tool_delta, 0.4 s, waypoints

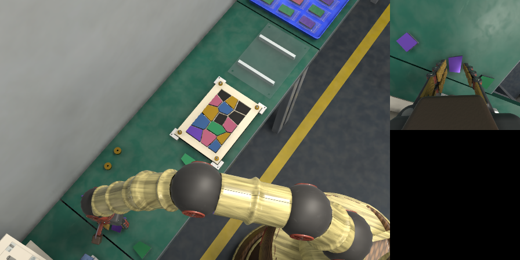R -301 1488 296, 1 100 0, 98 -1 -18, 47. Base. Camera 1520, -3 92 39, 100 3 0

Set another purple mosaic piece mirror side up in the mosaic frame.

R499500506500500500501 B500500500
